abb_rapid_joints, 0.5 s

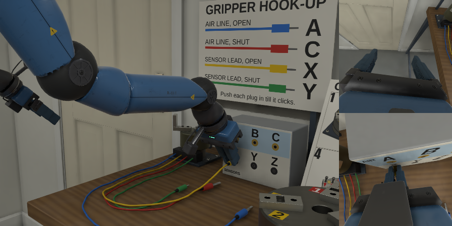R joints 9 26 58 4 -48 -7, 707 -308 908, 59 -4 -81, -7 -100 0, 10. L joints 3 -13 115 8 -55 163, 518 211 987, 73 -8 -68, -18 -98 -8, 94. Torso joints 806. Base. Camera -98 -754 1209, 76 61 -20, 63 -78 -1
T_ROB_R: MoveAbsJ [9.5,25.5,58.4,4.1,-47.9,-7.0], vmax, fine, tool0;
T_ROB_R: g_MoveTo 10.2;
T_ROB_L: MoveAbsJ [3.0,-12.7,114.8,8.4,-55.3,162.6], vmax, fine, tool0;
T_ROB_L: g_MoveTo 94.0;
Set_torso [806.2];
Set_base [0.0,0.0,0.0];

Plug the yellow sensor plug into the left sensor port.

T_ROB_R: MoveAbsJ [9.5,25.4,58.6,4.1,-48.0,-7.1], vmax, fine, tool0;
T_ROB_R: g_MoveTo 21.3;
Set_base [-0.4,0.1,0.0];
